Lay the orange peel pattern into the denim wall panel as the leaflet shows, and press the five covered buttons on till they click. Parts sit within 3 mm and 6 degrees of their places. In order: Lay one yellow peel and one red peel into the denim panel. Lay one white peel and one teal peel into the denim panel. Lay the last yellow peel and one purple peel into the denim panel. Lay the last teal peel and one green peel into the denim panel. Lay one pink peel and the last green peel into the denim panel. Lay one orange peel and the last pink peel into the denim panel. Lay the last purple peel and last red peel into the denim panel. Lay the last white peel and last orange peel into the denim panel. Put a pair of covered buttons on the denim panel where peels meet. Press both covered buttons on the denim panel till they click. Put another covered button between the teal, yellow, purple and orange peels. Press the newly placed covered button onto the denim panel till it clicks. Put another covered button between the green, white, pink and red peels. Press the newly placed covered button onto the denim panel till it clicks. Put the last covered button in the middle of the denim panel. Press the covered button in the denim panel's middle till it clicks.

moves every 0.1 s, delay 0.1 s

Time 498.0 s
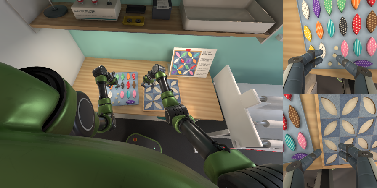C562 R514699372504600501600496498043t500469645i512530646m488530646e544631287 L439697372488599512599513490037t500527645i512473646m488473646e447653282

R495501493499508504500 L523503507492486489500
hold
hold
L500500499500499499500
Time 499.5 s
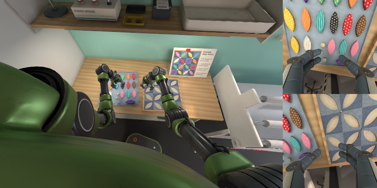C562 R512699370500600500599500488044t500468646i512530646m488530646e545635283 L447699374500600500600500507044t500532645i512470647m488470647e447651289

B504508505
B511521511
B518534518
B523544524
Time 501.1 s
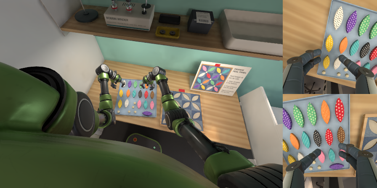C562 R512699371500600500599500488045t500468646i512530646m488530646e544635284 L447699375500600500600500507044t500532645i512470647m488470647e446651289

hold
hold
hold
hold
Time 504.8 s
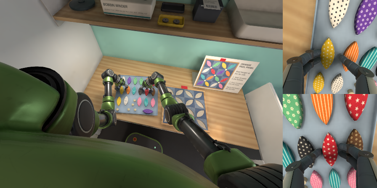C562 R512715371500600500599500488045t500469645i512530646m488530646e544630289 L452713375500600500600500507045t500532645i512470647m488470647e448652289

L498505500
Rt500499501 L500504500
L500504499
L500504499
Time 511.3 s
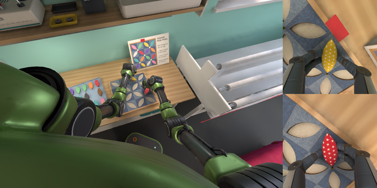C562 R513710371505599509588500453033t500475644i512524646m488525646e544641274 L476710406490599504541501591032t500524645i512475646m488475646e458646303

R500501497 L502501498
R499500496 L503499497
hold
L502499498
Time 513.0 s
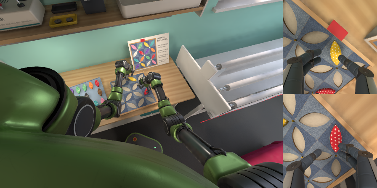C562 R503702368501600502593500463043t500470645i512530647m488530646e542639276 L469702402497600501566501575043t500531645i512470646m488470647e454647302

R453492486498484501500 L462492478499548498500
R453496486499484501500 L463495478499548499500
R455498486500485501500 L464497479499546500500
R465499489500488500500 L472499483499537500500
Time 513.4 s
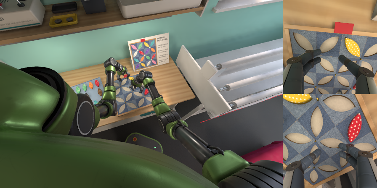C562 R487699364500600500598500482044t500469645i512530647m488530646e536635279 L456699395500600501596500526044t500531645i512470646m488470647e449647303

R476499492500491500500 L481499488499525500500
R488499495 L491499493499513500500
hold
L500499498
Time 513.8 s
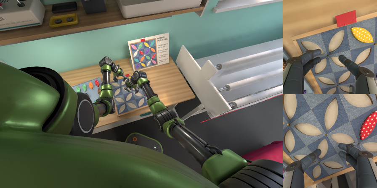C562 R479699362500600500600500492044t500469645i512530647m488530646e531633281 L450699391500600500600500498044t500531645i512470646m488470647e446645305

hold
hold
B500502503
B501509511
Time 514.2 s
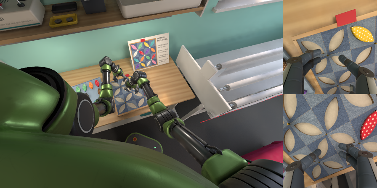C562 R479699361500600500600500492044t500469645i512530647m488530646e531633281 L450699391500600500600500497044t500531645i512470646m488470647e445645306

B503520522
B504531534
B504540545
B504547553
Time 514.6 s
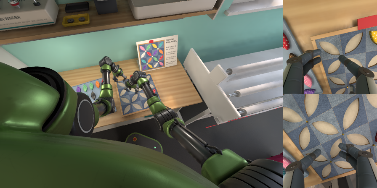C562 R477699362500600500600501492044t500469645i512530647m488530646e531633280 L448699391499600500600501497044t500531645i512470646m488470647e446645306

B505552559
B505555563
B504556564
B504555563
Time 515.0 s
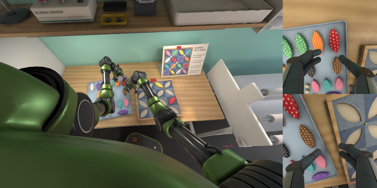C562 R478700361500600500600500492044t500469645i512530647m488530646e534633278 L449699390500600500600500497044t500531645i512470646m488470647e450645305

B504552559
B504547553
B504540545
B504531536
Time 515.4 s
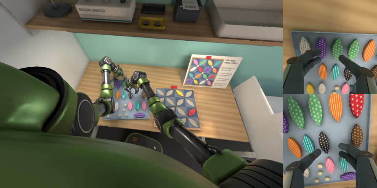C562 R479700361501600500600499492044t500469645i512530647m488530646e535633278 L450699390500600500600500497044t500531645i512470646m488470647e450645304

B503520524
B501510512
hold
hold
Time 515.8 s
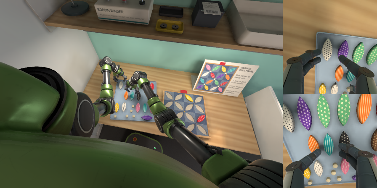C562 R480700361500600500600500492044t500469645i512530647m488530646e533633280 L451699390500600500600500497044t500531645i512470646m488470647e447645304

hold
hold
hold
hold
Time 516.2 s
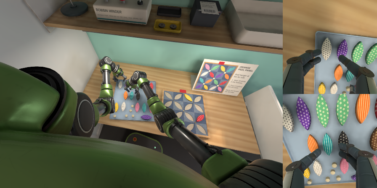C562 R478699362500600500600500492044t500469645i512530647m488530646e530633281 L449699391500600500600500497044t500531645i512470646m488470647e445645306

hold
hold
R498511494 L498510495
R495524491 L495523493500499500500
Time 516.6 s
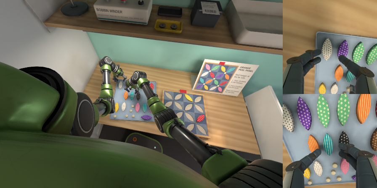C562 R479700361500600500600500492044t500469645i512530647m488530646e531633281 L450699391500600500600500497044t500531645i512470646m488470647e445645305

R494533491500499500500 L494533493
R495533494 L496533495
R498526496 L498526497
R500518498 L500519498
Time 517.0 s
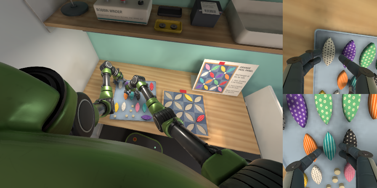C562 R477711359500600500600500493044t500469645i512530647m488530646e529632282 L448710389500600500600500498044t500531645i512470646m488470647e445645305

R502510498 L501510499
R501505498
L501501498
L501500498
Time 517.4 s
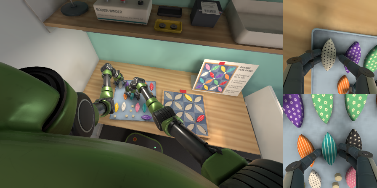C562 R477715359500600500600500493044t500469645i512530647m488530646e528630283 L448714389500600500600500498044t500531645i512470646m488470647e445645305

hold
R501499499 L501499499
hold
hold
Rt500504500i500495500m500495500 Lt500496500i500505500m500505500
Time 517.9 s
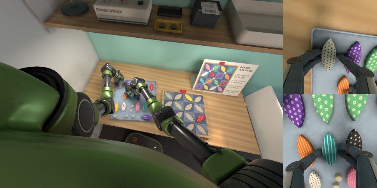C562 R477715359500600500600500493044t500469645i512530647m488530646e528630283 L448715389500600500600500498044t500531645i512470646m488470647e445645305

hold
Rt500504500i500495500 Lt500496500m500505500
Rt500500501i500499500m500499500 Lt500496500i500504500m500504500
Rt500507499i500494499m500495499 Lt500494499i500505499m500505499
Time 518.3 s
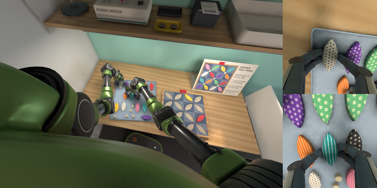C562 R477715359500600500600500493037t500472645i512527647m488526646e528630283 L448715389500600500600500498036t500528645i512474646m488474647e445645305

Rt500516495i500488497m500488497 Lt500485496i500511497m500511497
Rt500519493i500486496m500486496 Lt500480493i500516495m500516495
Rt500515494 Lt500483494i500514496m500514496
R501494499t500514495 L501494499
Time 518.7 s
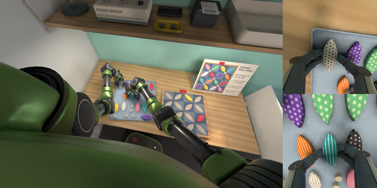C562 R477715359500600500600500493032t500476644i512525646m488525646e528630283 L448715389500600500600500498032t500525645i512475646m488475646e445645305

R501485498t500513496 L501485499t500486495
R511474498500502500500 L508475495500502500500t500487496i500513497m500513497
R529467496500505500500 L521467489500505500500i500512497
R550467495500508500500 L537467482500508500500m500512497
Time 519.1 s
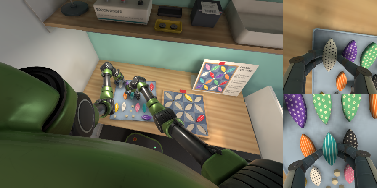C562 R479709359500600500600500491033t500475644i512525646m488525646e530632281 L450709388500600500600500497032t500525644i512475646m488475647e445646304

R566473493500510500500 L549472476501511500500t500488497
R576481493500512500500 L555481473500513500500i500511497m500511497
R579488493499513500500 L557488472500513500500t500489497
R580494493499513500500 L557493472499514500500i500510497m500510497
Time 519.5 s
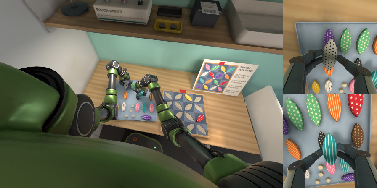C562 R501700357499600501598501479033t500475644i512525646m488525646e541642271 L466700381500600501599500483033t500525645i512475646m488476647e450649298

R579497494499512500500 L557497472500513500500
R579499493500512499500 L557499472500514500500
R579500493500513499500 L558499472500513500500
R580500493500513499500 L558499472499514499500
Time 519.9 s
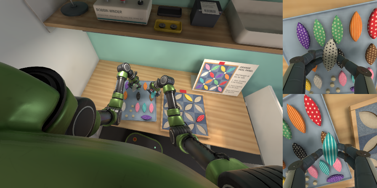C562 R529699355499600500593501464033t500475644i512525646m488525646e551647263 L486699371499600501594501467033t500525645i512476646m488476647e455651292

R580500494500513499500 L558499472499513499500
R579500494500513499500 L557500472500514499500
R579500494500513499500 L557500472500513500500
R578499494500513500500 L557500472500514499500
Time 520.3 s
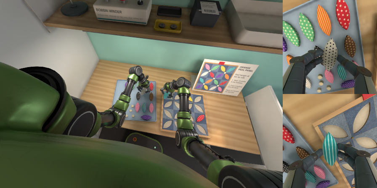C562 R557700354499600500586501450033t500475644i512525646m488525646e559649259 L506699362499600500588501452033t500525645i512476646m488476647e460651289

R578499493500512500500 L557499472500514499500
R578499493500512499500 L557499472500514499500
R579500493500513499500 L557499472500513500500
R579500494499513499500 L557499473500513499500
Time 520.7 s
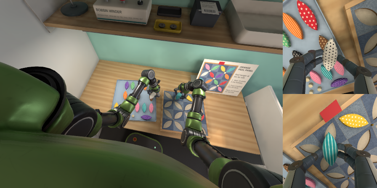C562 R584700352499600501578501437033t500475644i512525646m488525646e566648259 L527699352499600501578501438033t500525645i512476646m488476647e466650289

R578499494499513499500 L557499472499513499500
R578499494500512499500 L557499473499514499500
R578499493500513499500 L556499472500514499500
R568499494500511499500 L549499476500512499500
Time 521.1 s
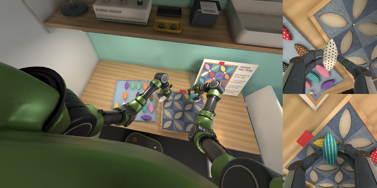C562 R612700350499600500567501426033t500475644i512525646m488525646e577644263 L547699342499600500567501426033t500525645i512476646m488476647e475647292

R549498495500508499500 L535499481500508499500
R528498497500505499500t500512497 L520499489500505500500
L508499495
L501499498
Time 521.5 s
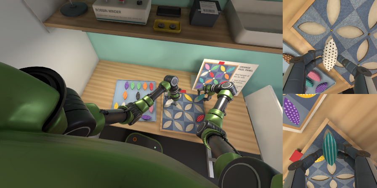C562 R629700348499600500559500419033t500475644i512525646m488525646e585640266 L559699337499600501559501419033t500525645i512476646m488476647e483644293

L499499499500500499500
hold
hold
hold
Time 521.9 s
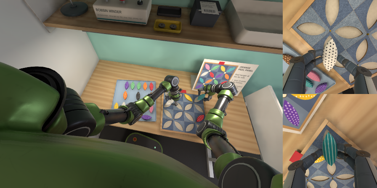C562 R630700348500600500559500419033t500475645i512525646m488524646e586639266 L560699336500600500559501419033t500525645i512476646m488476647e484644293

Ri500488497m500488497 L498500500
R497499500 L497500500
Rm500489497
Ri500489497
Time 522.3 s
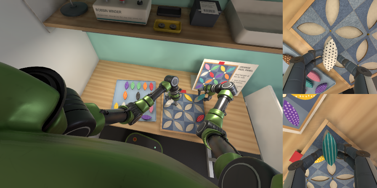C562 R629700348500600500559500419033t500475645i512524646m488524646e586639266 L559699337500600500559500419033t500525645i512476646m488476647e484644293

L498499499
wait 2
R498508501503499496500 L498509501502499496500
R498517503506498492500 L498519502505499492500
R497525502506498492500 L497526502505499492500
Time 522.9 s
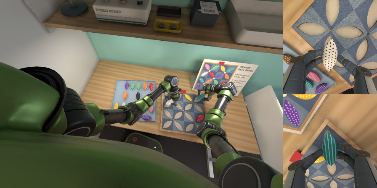C562 R629700349501600501559500419033t500475645i512524646m488524646e585640266 L559700337501600501559500419033t500525645i512476646m488476647e483644293

R498524502 L498525501
R499520500502500498500 L498521500502500497500
R499514500 L499515500
R499508500 L499508500
